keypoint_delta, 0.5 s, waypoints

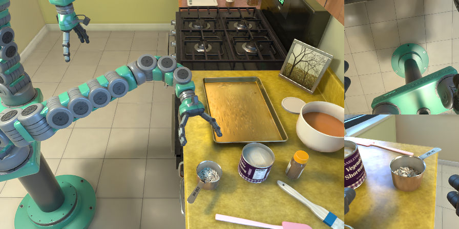R 100 688 618, 27 40 -88, -95 -4 -31, 118, tips 0 -68 146, 12 67 147, -12 67 147. L -384 518 941, 0 100 0, -20 0 -98, 126, tips 0 75 145, 12 -74 147, -12 -74 147. Camera 785, 0 68 73, 100 0 0

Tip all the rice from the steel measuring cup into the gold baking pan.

R516530503479461461469472501t500500500i500500500m500500500 L500500500500500500500500500
